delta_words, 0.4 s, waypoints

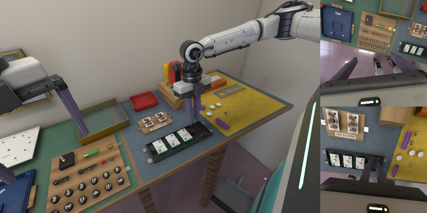R 99 411 431, 6 99 -11, 90 -1 45, 20. L -243 230 177, 0 100 0, 67 0 75, 128. Base. Camera 474, -5 62 78, 100 9 0

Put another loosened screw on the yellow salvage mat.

R left 88 near 99 tipaway 6 tipleft 3 L right 0
